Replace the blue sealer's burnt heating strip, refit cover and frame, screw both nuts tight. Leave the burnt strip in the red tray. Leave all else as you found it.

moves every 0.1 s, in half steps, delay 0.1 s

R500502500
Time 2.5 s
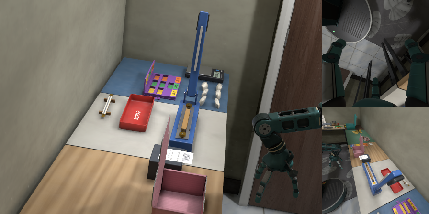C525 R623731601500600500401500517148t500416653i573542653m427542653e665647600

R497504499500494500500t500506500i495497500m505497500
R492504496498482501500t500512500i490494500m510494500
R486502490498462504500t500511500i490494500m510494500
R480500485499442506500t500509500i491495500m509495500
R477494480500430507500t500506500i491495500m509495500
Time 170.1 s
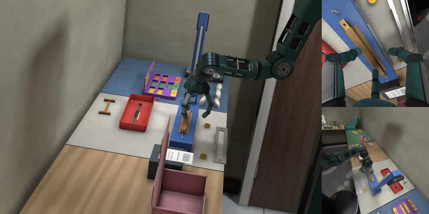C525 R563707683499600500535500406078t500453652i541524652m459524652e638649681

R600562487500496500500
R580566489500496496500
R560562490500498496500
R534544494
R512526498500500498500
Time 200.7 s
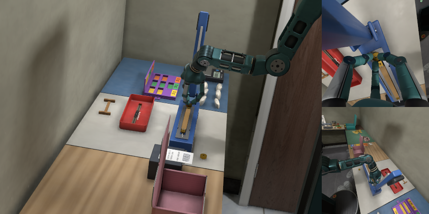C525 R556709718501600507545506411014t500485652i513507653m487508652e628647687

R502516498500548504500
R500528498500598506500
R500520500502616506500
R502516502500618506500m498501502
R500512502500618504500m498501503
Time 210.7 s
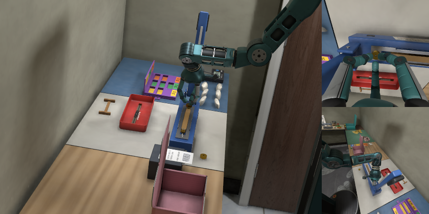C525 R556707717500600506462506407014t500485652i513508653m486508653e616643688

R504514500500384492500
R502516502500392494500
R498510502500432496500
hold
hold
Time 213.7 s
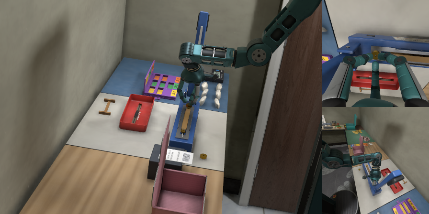C525 R556707717501600506463506407015t500485652i513508653m486508653e616643688

R504514500500384492500
R500518502500392494500
R498520502500434498500
R500522500500484500500
R500516498500546504500
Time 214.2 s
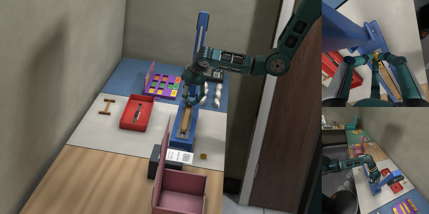C525 R556710717501600507544506411014t500485652i513508653m487508652e628647687

R502516500500594506500
R500514500500614506500
R500514500500620506500
R500514500500620506500
R500512500500612506500
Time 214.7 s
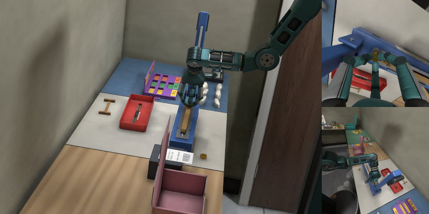C525 R556710717500600507458506409014t500485652i513508652m487508652e611640689

R500500502500572502500
R500488502500520498500i501501501
R500488502500458496500
R502494498500410494500
R504498498500388492500
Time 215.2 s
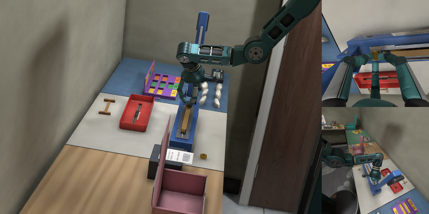C525 R556709718500600506443505418015t500485652i514508653m486508653e612641689

R504500498500384492500
R502504500500384492500
R500506500500392494500i499500500
R500502502500432496500
R500500502
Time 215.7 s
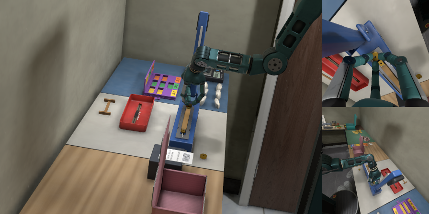C525 R557709717501600506535506407015t500485652i514508653m486508653e627647687

hold
hold
R500512498
R500520500500506502500
R500514500500538504500m501500500
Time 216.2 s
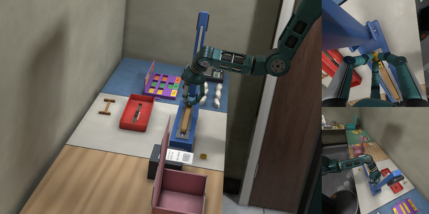C525 R556710717501600507544506411014t500485652i514508653m486508652e628647687

R502514500500574504500
R500512500500590504500
R500512500500594504500
R500512502500594504500
R500510502500588504500
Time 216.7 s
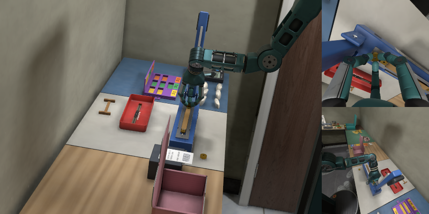C525 R556710717500600507476506403014t500485652i513508652m486508652e615642688

R500498502502556500500
R500488502500520498500
R500488502
R502492500
hold
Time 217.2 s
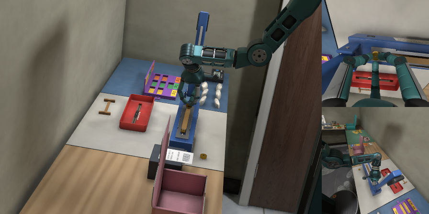C525 R556709718501600506446506416014t500485652i513508653m487508653e611640689

hold
R500494498t500497500i502501500m498501500
R500488496t500492500i507504500m493504500
R504482484500492500500t500492500i508504500m493504500
R510478464498482500500t500494500
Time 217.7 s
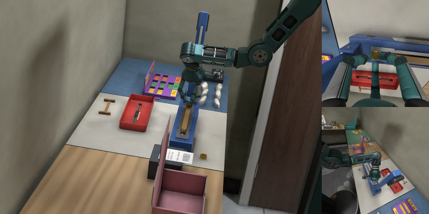C525 R557707717501600507446506416022t500480652i517510653m483510653e612641688

R520488434496468500500m497502500
R529500408494456500500
R531510396496450500500
R531516394496448500500
R529522394496448500500
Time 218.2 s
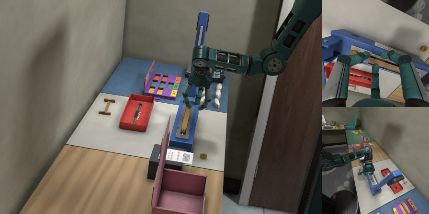C525 R563706695499600504480503402032t500476652i521512653m479512653e627647681

R527526394496450500500
R523530394496454500500
R517536394498458500500
R509540396498466498500
R503544400498472498500
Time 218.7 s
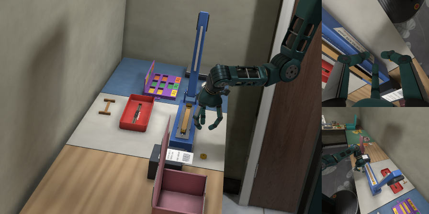C525 R569714666499600502524502403032t500476652i521512653m479512653e632648675

R501546420498480498500
R498544442496488498500
R498532468
R498518488498498500500
R500508500
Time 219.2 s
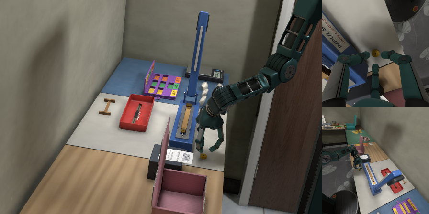C525 R569725649500600500537500407032t500476652i521512653m479512653e627645668

hold
hold
hold
hold
R498506500
R500516500
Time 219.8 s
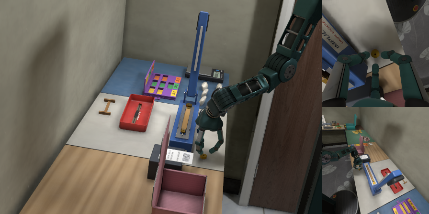C525 R569725649500600500537500407032t500476652i521512653m479512653e627645668

R500524502
R500530500
R498524500
R500516500
hold
